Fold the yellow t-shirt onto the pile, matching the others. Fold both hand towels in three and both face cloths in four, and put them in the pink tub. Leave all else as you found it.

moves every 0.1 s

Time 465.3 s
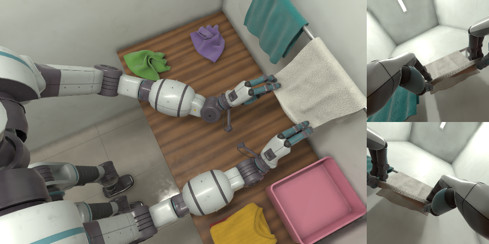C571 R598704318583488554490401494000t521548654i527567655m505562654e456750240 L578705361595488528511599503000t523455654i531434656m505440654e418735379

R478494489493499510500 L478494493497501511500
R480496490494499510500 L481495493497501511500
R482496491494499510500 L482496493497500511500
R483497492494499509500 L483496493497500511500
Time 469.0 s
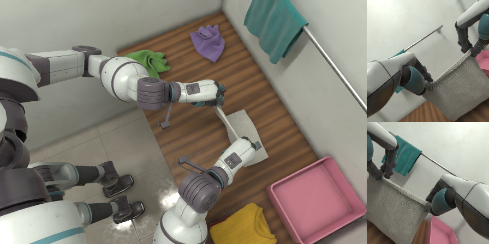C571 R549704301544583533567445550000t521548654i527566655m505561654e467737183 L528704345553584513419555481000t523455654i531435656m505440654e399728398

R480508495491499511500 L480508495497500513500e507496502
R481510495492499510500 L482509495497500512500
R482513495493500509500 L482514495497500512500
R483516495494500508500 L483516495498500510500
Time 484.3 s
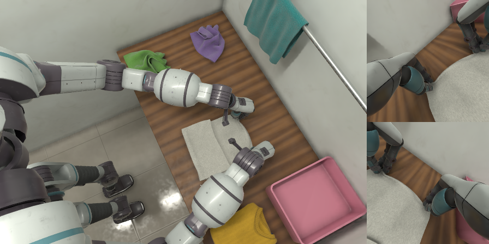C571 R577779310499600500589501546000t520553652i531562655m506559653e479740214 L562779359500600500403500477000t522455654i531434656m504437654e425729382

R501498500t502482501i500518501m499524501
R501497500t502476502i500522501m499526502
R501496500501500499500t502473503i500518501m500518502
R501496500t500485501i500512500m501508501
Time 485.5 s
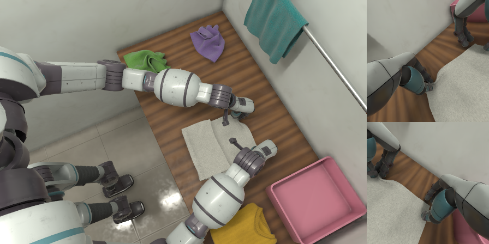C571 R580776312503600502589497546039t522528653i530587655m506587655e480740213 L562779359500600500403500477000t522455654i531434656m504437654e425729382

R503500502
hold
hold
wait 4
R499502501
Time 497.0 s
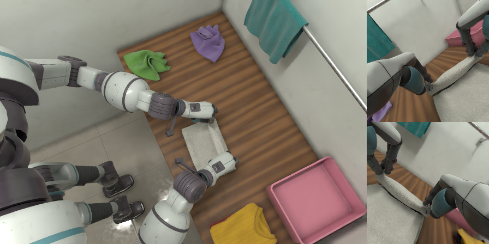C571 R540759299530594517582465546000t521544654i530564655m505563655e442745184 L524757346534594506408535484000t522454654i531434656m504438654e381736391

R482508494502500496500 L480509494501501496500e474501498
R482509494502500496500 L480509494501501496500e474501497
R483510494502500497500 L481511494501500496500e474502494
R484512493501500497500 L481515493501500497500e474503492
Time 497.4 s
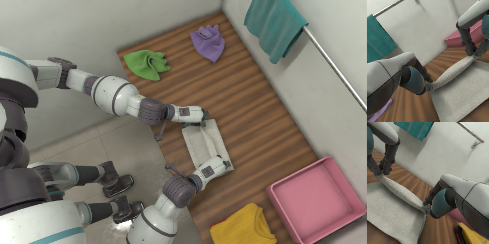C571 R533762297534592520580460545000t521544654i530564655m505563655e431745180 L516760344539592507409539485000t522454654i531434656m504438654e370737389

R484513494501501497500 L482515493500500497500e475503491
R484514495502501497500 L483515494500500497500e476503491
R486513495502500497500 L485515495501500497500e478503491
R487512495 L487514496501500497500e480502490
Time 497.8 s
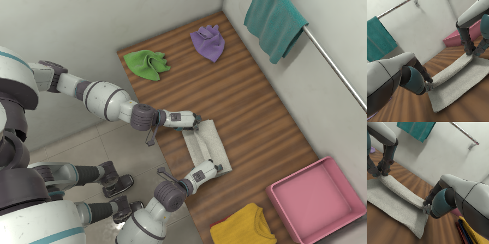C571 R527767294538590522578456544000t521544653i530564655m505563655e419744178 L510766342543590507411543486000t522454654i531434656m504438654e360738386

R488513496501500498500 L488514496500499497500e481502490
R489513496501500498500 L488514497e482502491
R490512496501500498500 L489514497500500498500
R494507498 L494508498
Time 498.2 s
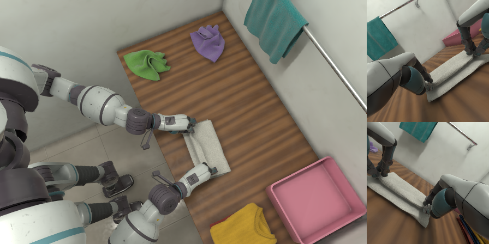C571 R522772293541588523577453543000t521544653i530564655m505563655e411743177 L505772340546589507413546485000t522454654i531434656m504438654e352739382

L498504499
hold
hold
hold
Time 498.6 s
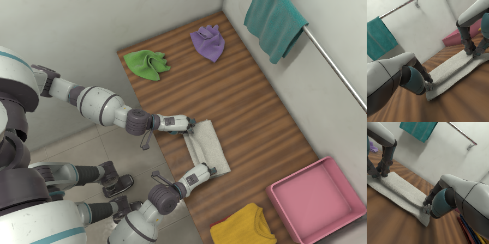C571 R522773293541588523577453543000t521544653i530564655m505563655e409743178 L504773340546588507413547486000t522454654i531434656m504438654e351739381

hold
hold
hold
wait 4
R500500500499500501500i498476489 L500500500500500501500
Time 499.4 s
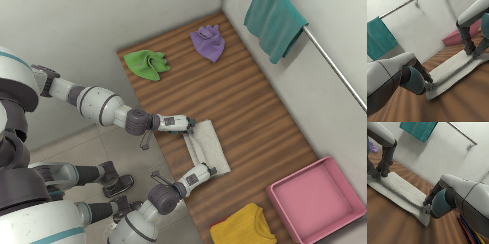C571 R522773293541588523577453543000t521544653i530564655m505563655e409743178 L504773340546588507413547486000t522454654i531434656m504438654e351739381

R500501500499500502500t504525491i499485494m501494496 L499501500500500503500t502474489i498519492m502504496
R500501500499500503500t502507496i499501498m501507498 L500501500500500503500t500493496i499499499m501492499
R499501500498500503500t501492499i499512500m501516499 L500501500500500503500t499509499i498489499m501483501
R499500499498500503500t500489500i499510498m501517500 L499501499499500503500t499512500i498484500m501484501
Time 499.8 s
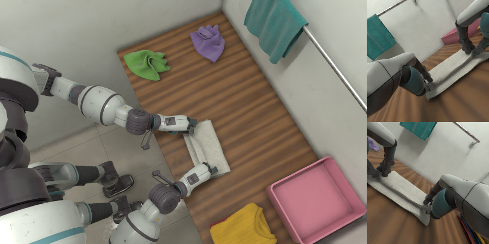C571 R522774293538590521579457544004t521545652i530568655m506571654e412743177 L504774340543590507411543485003t522454652i530431656m505430654e353739383

R499501500498500503500t501487501i500518499m500513500 L499501500499500504500t499514501i499482499m501487501
R499501500498500504500t500494501i500510500m500505500 L499501499499500505500t500507500i500493499m500495500
R498501500497500506500i500505500e517499496 L498500499499500507500t500501500i500500499m500499500
R497501499496500507500t500501500m500499500 L498501499499500508500
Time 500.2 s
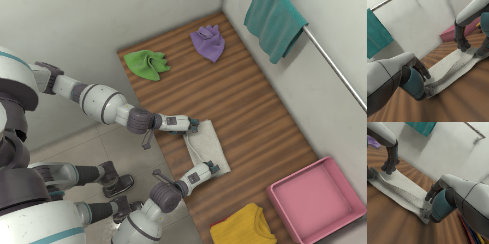C571 R521774292532593518581463545028t522534653i530583654m506582654e416743176 L503774339536593506408537485028t521466653i530417655m506418655e356738385

R497501499496500507500t500501500i500498500 L497501499499500508500
R497501499496500507500t500502500i500501500m500501500 L497501499499500508500
R497502499496499507500t500505499i500499500m500499500 L497501499499500508500
R495501499496499507500t500509498i500496499m500498499 L495501498499500507500
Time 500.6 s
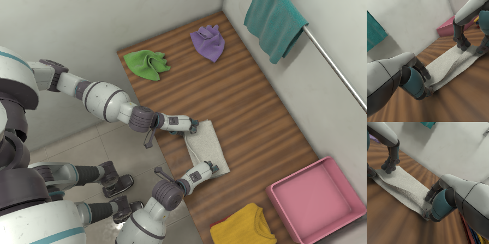C571 R519775292523596513584474547025t522537653i530582654m506582654e423743176 L501775339525597505405526484026t521465653i530419655m506419654e361738387

R493500498496500507500t501510497i500494498m500497499 L493500497499500507500e508496507
R492500497497500506500t501507499i500496499 L492501497499500507500e507496507
R492500497497500505500t500502500i500499500m500499500 L492500497499500507500e507498505
R492501497497500506500t500498501i500501501 L492501497498500507500e505500503
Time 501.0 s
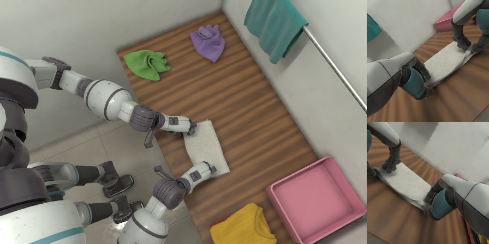C571 R515775290514599508586483548012t522546651i530577653m506580653e425743176 L498776338516599503403516484026t521465653i530419655m506419654e363736389

R493500498497500506500t499497501m500500501 L493500497499500506500
R491499497498500504500t499496501i500501501 L491500497499500504500
R489500496498500502500t499491502i500503501m500502501 L489499496499500503500
R487499495499500502500 L487499496500500502500
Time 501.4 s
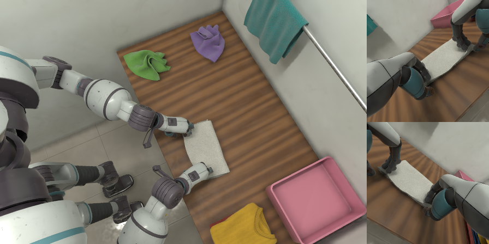C571 R511775289509600505587490549018t521541652i530579654m506580654e426743176 L494775336509600501402510484026t521465653i530419655m506419654e363736390

R487499496499500502500 L487499496500500502500
R488499496 L488499496
R489500496499500501500 L490499496500500501500
R492500498 L493500497500500501500
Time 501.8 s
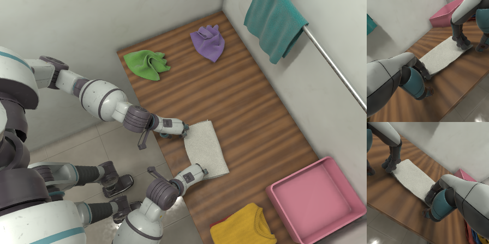C571 R506775287507600504587492549025t521535653i530581655m506581654e422742174 L489775334508600501402508484026t521465653i530419655m506419654e360736389

hold
R500500500
R501500500
hold
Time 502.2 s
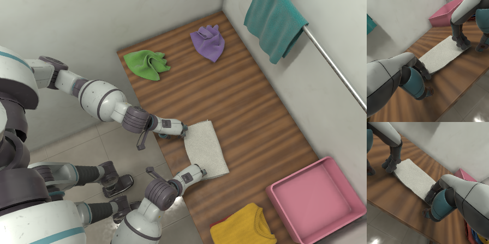C571 R505775287507600504587493549025t521535653i530581655m506581654e422742174 L488775334507600501402507484026t521465653i530419655m506419654e360736389

hold
hold
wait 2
R502497502500499500500t500497500i500503500m500502500 L504497500500502500500t500504500i500497500m500497500
R504494504500498500500t500494500i500506500m500506500 L507495499500503500500t500507500i500493500m500493500
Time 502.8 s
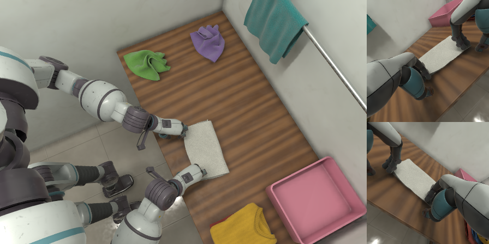C571 R506775287506600504587493549026t521535653i530581655m506582654e423742174 L488775334507600501401507484027t521466653i530418655m506418654e361736390

R506494505500498499500t500491500i500509500m500509500 L510494499500504499500t500509500i500491500m500491500
R506496505501497499500t500492500i500508500m500508500 L510495498500504499500t500507500m500493500
R505497506501497500500 L511496498500504499500
R506498506501497500500 L511498498500504499500
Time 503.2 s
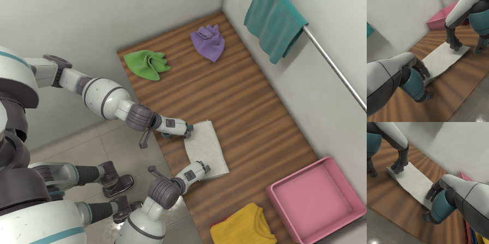C571 R508773289507600504585491552044t521526653i530590655m506590654e427742174 L492773333508600501401508489044t521474653i530410655m506409654e365736391

R508501507 L513500498500504500500
R509503507500498499500 L514502499500504500500
R508504508500497499500 L515503498499504499500
R508505507500497500500 L515504498500504499500e513498504
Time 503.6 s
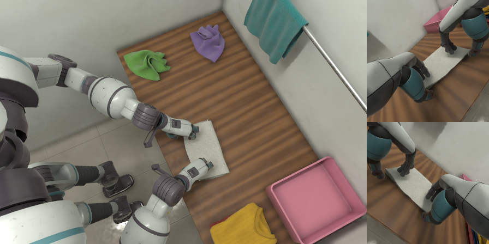C571 R511773293508600505583491556046t521525653i530591655m506591654e431743176 L498773332509600501400509496046t521475653i530409655m506409655e370736392

R505506504501498500500 L511505498500504500500
R503507501 L508505499500504499500
R500508500 L503508499
R499507500 L500509500
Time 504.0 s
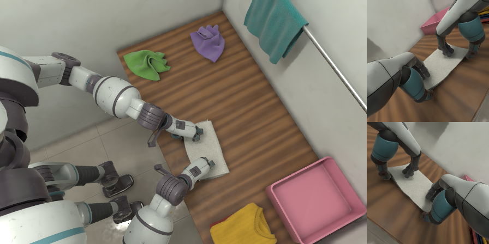C571 R513776294508600506582490557046t521525653i530591655m506591654e432743176 L502776332510600501400510501046t521475653i530409655m506409655e373735393

R499508500 L500510500499500500500
R500509500 L500511500
R500507500 L500508500
hold
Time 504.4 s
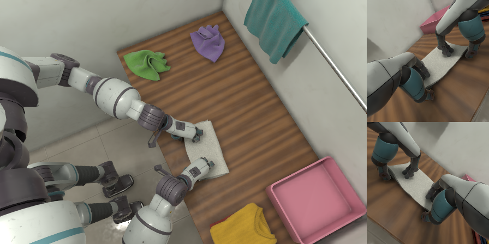C571 R513779294508599506582490557046t521525653i530591654m506591654e431743176 L502779332510599500401510501045t521475653i530409654m506409654e372735392

hold
Rt501499500
Rt501503500i500499500m500499500 Lt500497500i500501500m500501500
R501504501t501506500i500495500m500496500 L501503500t500494500i500504500m500504500
R502503502t501505500 L502503500
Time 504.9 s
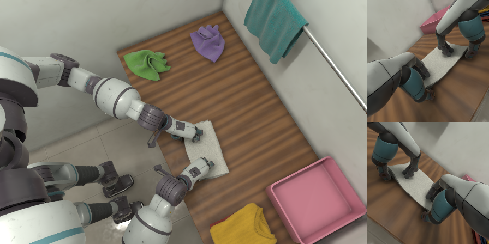C571 R513779294508599506582489557043t521527653i530591655m506591654e431743176 L502779332510599500401510501043t521473653i529410654m506409654e372735392

R502503502t500505500i500495500m500496500 L503503500t500495500i500505500m500504500
R502503501t500504500i500495500m500496501 L502503500t500496500i500505500m500504500
R502503501i500495500m500496501 L502503500t500496500i500504500m500504500
R502503501499499501500t500504500i500495500m500496501 L502503500t500496500i500505500m500504501
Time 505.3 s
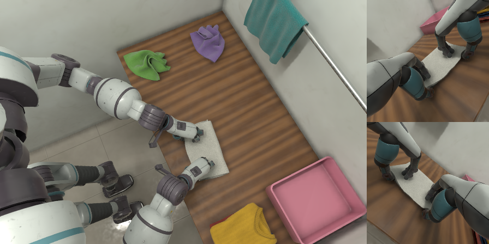C571 R514779295509599506582489557033t522533653i530586655m506586654e431743177 L503779332511599500401511501032t521467653i529415655m506414654e373736392

R502504501t500504500i500494500m500495500 L502504500t500496500i500505500m500504501
R502504501t500504500i500494500m500495500 L502504500t500496500i500505500m500504500
R501504502t500504500i500494500m500495500 L502504501t500496500i501505500m500505500
R501504501t500504500i500493500m500495500 L502504501t500496500i501505500m500505500
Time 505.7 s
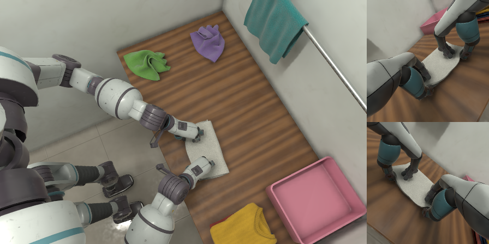C571 R515778295509599506581489558024t522537653i530581655m506581654e433743178 L505779332511599500401511501023t522463653i529419655m506419654e374736391

R501504501t500504500i500493499m500495500 L502504500t500496500i500506500
R501505501t500504500i500492499m500495500 L502504500t500496500i500506500m500505500
R501505501t499505500i500498499m500495500e504500501 Lt499495500i500506500
R501504501t499505500m500495500e504500500 L501504500t499495500i500507500m500504501
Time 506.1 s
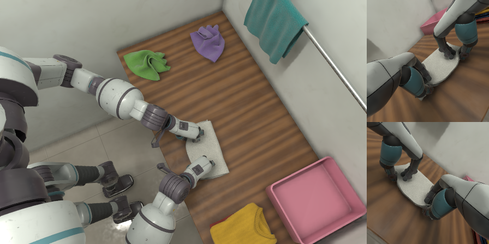C571 R516778296509599506581489558014t522541654i530576655m506576654e434744178 L506778332511599500401511501015t522459654i530425655m506423654e375736391

R501505501t499505500m500495500e503500501 L502505500t499494499i500502499m500505500
R501505501t500505500m501500500e502501502 L502505501t499494499m500505500
R502504501t500506500m500501500e502501502 L502505501t499494499m500506499
R502504501t500506500e502501502 L502505500t499499500m500501500
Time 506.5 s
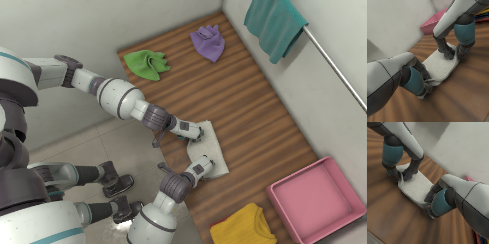C571 R516778296509599506581490558009t522546654i530575654m506574654e435744179 L506778332511599500401511501008t522455654i530427654m506427655e376736391

R503504502t500507499e502501503 L502505500t500488496i500508498m500504498
R503504502t500508499e502501503 L502505501t502476491i500515495m501508496
Rt500509497i500498500m500499500e501501502 L502505501t503468486i500520492m501511495
Rt501520492i500491497m501495498
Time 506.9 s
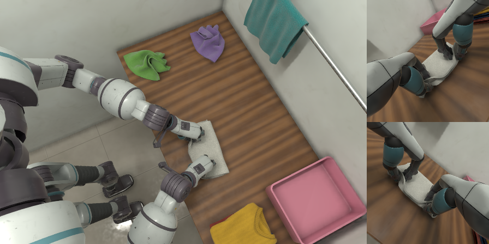C571 R517778297508599506581490558005t522550654i530575654m506574654e435744179 L507778332510599500401510501004t523453653i530430654m506429654e377736391

Rt503530487i500484494m501491497
Rt503532485i500482493m501491496 Lm500509496
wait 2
Li498518493
hold
Rt502528487i499484494m500493497 L500504500t502473488i498516493m501508496
